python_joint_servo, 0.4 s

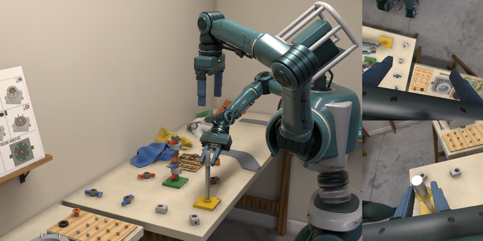R joints 95 36 -112 113 -63 19 -36, 396 47 996, 1 82 -57, 100 -2 0, 31. L joints 10 138 24 105 -33 103 -151, 286 302 1308, 0 0 -100, 0 100 0, 110. Torso joints 422. Base. Camera -173 1443 1605, 42 -86 -29, -90 -43 0
right.servo_j([1.665, 0.626, -1.954, 1.980, -1.098, 0.335, -0.627])
right.gripper.move(0.031)
left.servo_j([0.173, 2.407, 0.422, 1.830, -0.578, 1.797, -2.642])
left.gripper.move(0.110)
torso.move(0.422)
base.move(0.000, 0.000, 0.000)

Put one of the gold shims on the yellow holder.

right.servo_j([1.485, 0.593, -1.970, 1.888, -1.150, 0.277, -0.740])
right.gripper.move(0.028)
